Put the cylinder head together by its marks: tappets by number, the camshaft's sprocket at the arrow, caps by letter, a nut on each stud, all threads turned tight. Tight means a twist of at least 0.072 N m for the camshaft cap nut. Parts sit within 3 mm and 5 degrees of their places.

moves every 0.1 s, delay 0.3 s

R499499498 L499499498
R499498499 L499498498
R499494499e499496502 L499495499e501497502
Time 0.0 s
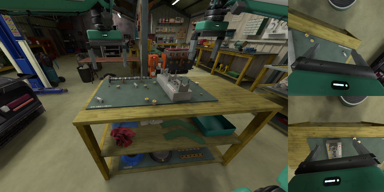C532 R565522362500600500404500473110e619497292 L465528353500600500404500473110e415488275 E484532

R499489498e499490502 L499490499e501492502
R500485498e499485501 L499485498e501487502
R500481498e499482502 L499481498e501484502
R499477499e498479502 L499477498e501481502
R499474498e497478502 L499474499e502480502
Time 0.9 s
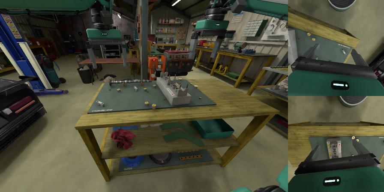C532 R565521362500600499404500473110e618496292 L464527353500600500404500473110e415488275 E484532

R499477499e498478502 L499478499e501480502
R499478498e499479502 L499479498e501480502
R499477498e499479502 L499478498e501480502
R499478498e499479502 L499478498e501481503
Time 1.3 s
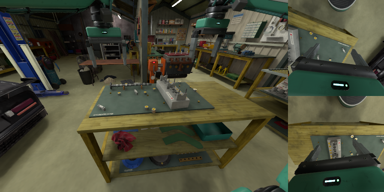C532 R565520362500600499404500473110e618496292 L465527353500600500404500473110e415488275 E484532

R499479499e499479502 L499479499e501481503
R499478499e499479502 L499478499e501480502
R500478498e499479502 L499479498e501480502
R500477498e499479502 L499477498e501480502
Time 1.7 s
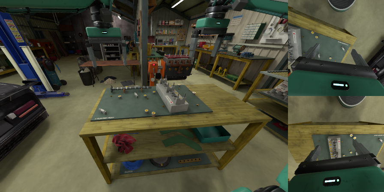C532 R565520362500600499404500473110e618496292 L465527352500600500404500473110e415488275 E484532

R499478498e499479502 L499478498e501481503
R499478498e498478502 L499478498e501480503
R499477498e498478502 L499478498e501480502
R499477498e498479502 L499477498e502480502
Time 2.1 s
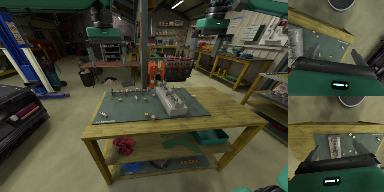C532 R565520362500600499404500473110e618495292 L465527352500600500404500473110e415487275 E484532

R499478498e498479502 L499478498e502481503
R499479499e498479502 L499479499e501481503
R499478499e498479503 L499479499e501481503
R499478498e499479503 L499478498e501480503
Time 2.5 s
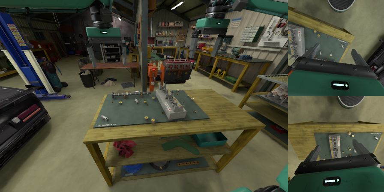C532 R565520362500600499404500473110e618496292 L465527352500600500404500473110e415488275 E484532

R499478498e499479502 L499478498e501480502
R499478498e499479502 L499478498e501480502
R499478498e499479502 L499479498e501480503
R499481498e500479502 L499482498e500480503
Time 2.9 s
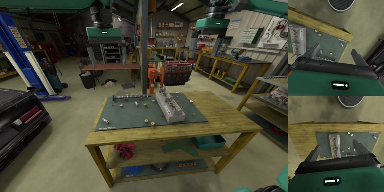C532 R565520362500600499404500473110e618496292 L465527352500600500404500473110e415488275 E484532

R499486498e500482502 L499486498e500483503
R499491498e499489502 L499491498e500490503
hold
R499497499
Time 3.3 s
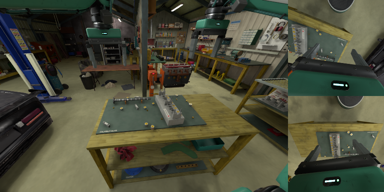C532 R565521362500600499404500473110e619495292 L465527352500600500404500473110e415487275 E484532

L499498499
hold
hold
hold
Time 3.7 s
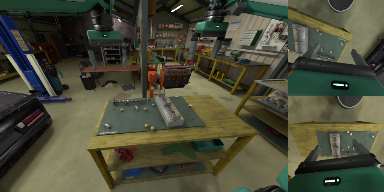C532 R565522362500600499404500473110e619497292 L465529352500600500404500473110e414488275 E484532

B500497502
B500490506
B501482511
B501474516
B502467521
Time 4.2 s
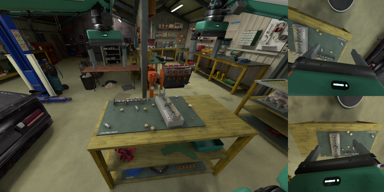C532 R565522362500600499404500473110e619497292 L465529353500600500404500473110e415488275 E484532

B502460525
B502454529
B502448532
B503443536
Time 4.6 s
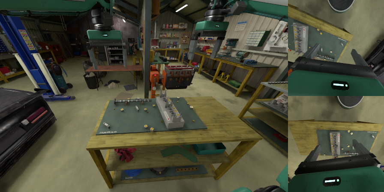C532 R565522362500600499404500473110e620497292 L465529353500600500404500473110e415488275 E484532

B504439538
B504435541
B504433542
B505432543
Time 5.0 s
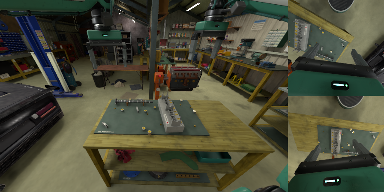C532 R565522362500600499404500473110e619497292 L465528353500600500404500473110e415488275 E484532

B505432543
B504432543
B504433542
B504435541
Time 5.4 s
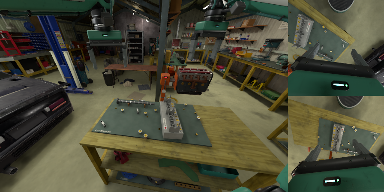C532 R565522362500600499404500473110e619497292 L465528353500600500404500473110e414489275 E484532

B504437539
B503442536
B503445534
B503452530
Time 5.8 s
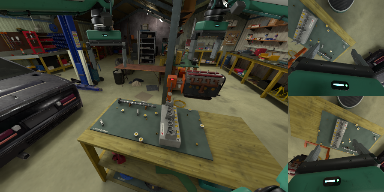C532 R565522362500600499404500473110e619497292 L464528353500600500404500473110e414488275 E484532

R497498497 L497499497 B502458527
B502464523
B501471518
B501479513
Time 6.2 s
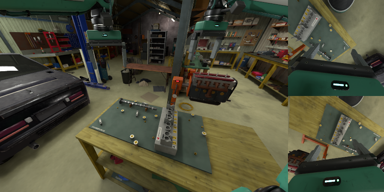C532 R565522362500600499404500473110e618497292 L464528353500600500404500473110e413488275 E484532

B500487508
hold
hold
hold
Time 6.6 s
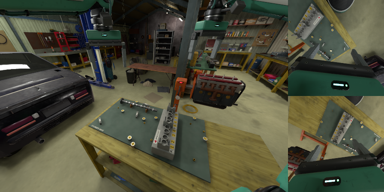C532 R565522362500600499404500473110e618497291 L464529352500600500404500473110e413488274 E484532

hold
hold
hold
R502495500 L496499493
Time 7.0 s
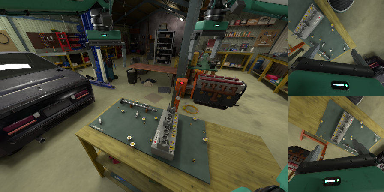C532 R565522362500600499404500473110e619497292 L464528352500600500404500473110e414488275 E484532

R503492502500501500500e498503508 L488499487500499500500
R510496509500503500500e502513515 L479498477500497500500
R519506517500506500460e507523520 L474499470500495500500
R528519524500508500460e511530522 L471499465500493500500
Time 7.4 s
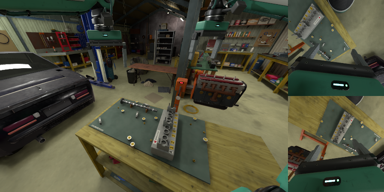C532 R566521362500600499404499473110e618497291 L464529352499600500404499474110e413488274 E484532

R533529528501508500460e512528518 L471499464500491500500
R533535528501508500467 L470499463500490500500
R530537526500508499500 L469499463500489500500e471497466
R526538523500508499500 L468499463500489500500e473498466
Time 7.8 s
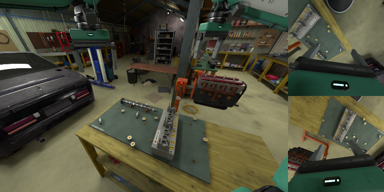C532 R574524369500600499402499481078e622505298 L455528341500600500406500467110e403485265 E484532

R526541523501508499500 L468499462500489500500e473502467
R525543522501507500500e508524510 L469499463499490500500e467512474
R524544521501507500500e507527512 L470499464499490500500
R523546521500507500500 L470499465500490500500
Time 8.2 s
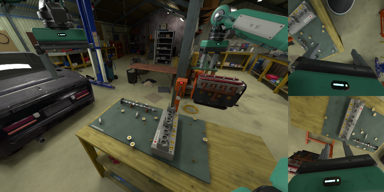C532 R586540381500600499400500492045e626514302 L442529326499600501412500453110e390484249 E484532

R522547519500507500500 L469499463500490500500e468519473
R520547517501507500500e505526510 L469499462500489500500e468522475
R518547516501507500500 L468500463499489500500e472521473
R517549515501506500500e502525510 L469499464499490500500e473524476
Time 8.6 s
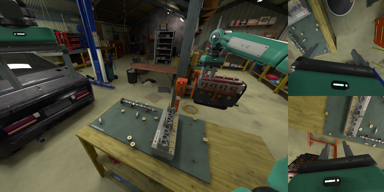C532 R597559391500600499400500503045e630524305 L430528312500600500420500440110e377488236 E484532

R517550514501506500500e501525510 L470499464500491500500e473526476
R516552513500507500500 L472500467500493500500e479523476
R514552512500507499500 L477499472499495500500
R512552510501506500500 L484499480
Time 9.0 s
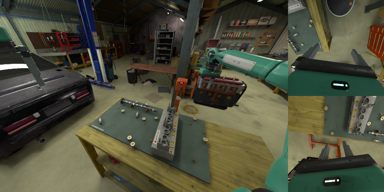C532 R605579398500600499401500512045e632534309 L417528297500600500430500429110e364497224 E484532

R511553510501506500500 L490499488
R510553509501506500500e496523510 L496499494
R509554507501506500500 L499499497
R507554505501507500500
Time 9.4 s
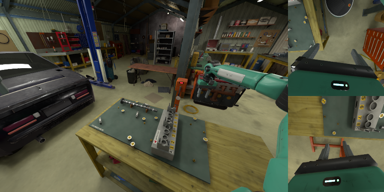C532 R612602404500600499402500522045e632543313 L408528286500600500436500423110e357506215 E484532

R506553504500506500500
R503552503500505500500
R502550502501504500500
R501543500501503500500
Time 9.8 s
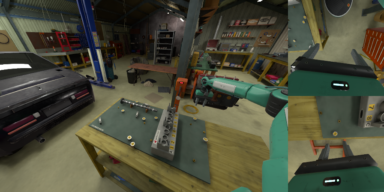C532 R616625407500600500405500531045e630552316 L407528285500600500435500424110e356507214 E484532

R500534499e490512509
R499521499e492507508
R500510499 L499500498
R499505499
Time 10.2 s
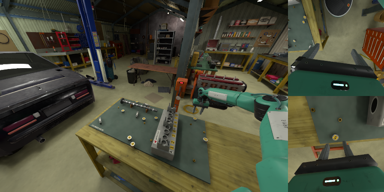C532 R617646408500600500407500537045e627561320 L407528285500600500435500424110e356506214 E484532

R499502499
hold
hold
hold
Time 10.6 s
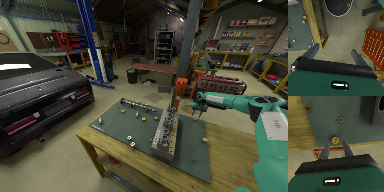C532 R617654408499600500407500537045e625563322 L407529285500600500435500424110e356507214 E484532

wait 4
R499497498 L499499497
hold
L499499497
hold
hold
